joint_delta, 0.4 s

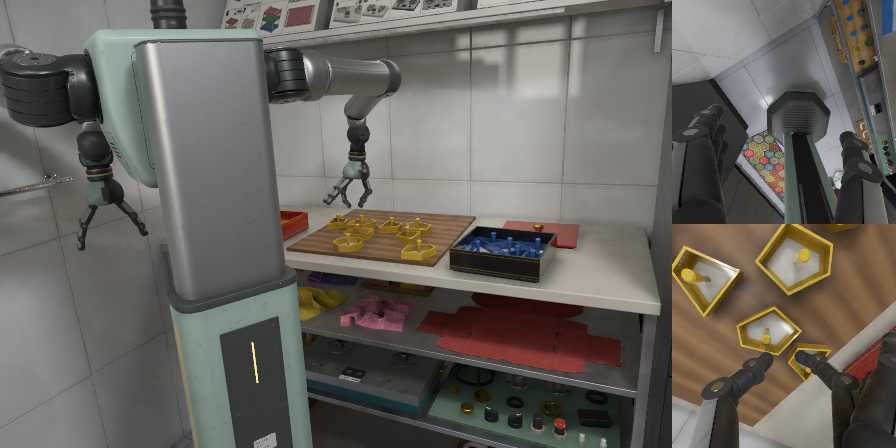R joints 79 82 -99 72 -70 11 5, 413 -638 102, 4 11 -99, 23 97 11, 24, tips 0 -22 145, 23 102 129, 0 20 147, -23 98 133. L joints 113 28 -127 132 -57 -2 -85, 371 135 166, 0 0 -100, -4 -100 0, 126, tips 0 76 145, 23 -74 147, 0 -74 147, -23 -74 147. Torso joints 786. Base. Camera -961 277 495, 82 -50 -27, -53 -84 -7

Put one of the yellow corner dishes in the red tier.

R476500489475521517470501t500500500i500500500m500500500r500504496 B500500500
